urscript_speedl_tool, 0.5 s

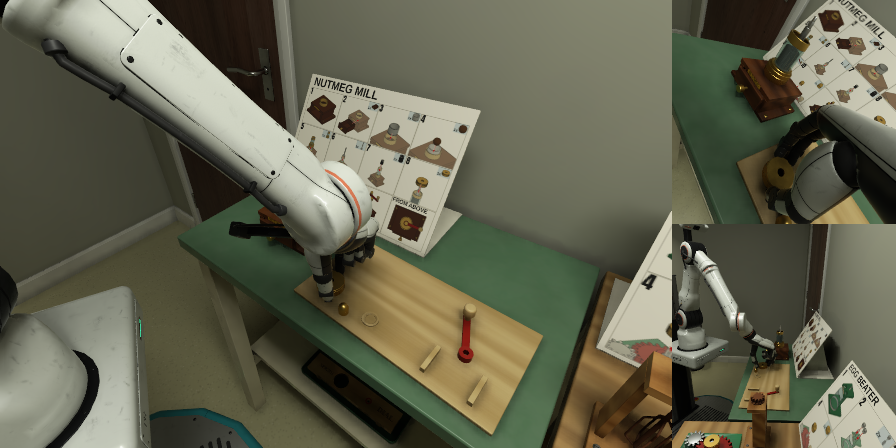R -19 483 457, 0 100 0, 14 0 99, 43, tips 21 35 176, 34 99 178, 9 99 177, -14 58 84, -30 58 76. Base. Camera 513, -1 61 79, 100 2 0

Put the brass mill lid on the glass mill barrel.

speedl(in_tool([0.026, 0.014, -0.135, 0.00, 0.00, -0.40]), a=5)
rq_move(202)
set_thumb([-0.002, -0.001, 0.002])
set_index([0.000, 0.000, 0.000])
set_middle([-0.001, 0.002, 0.002])
set_ring([-0.001, 0.005, -0.006])
set_little([-0.001, 0.002, -0.004])
set_base([0.000, 0.000, 0.000])
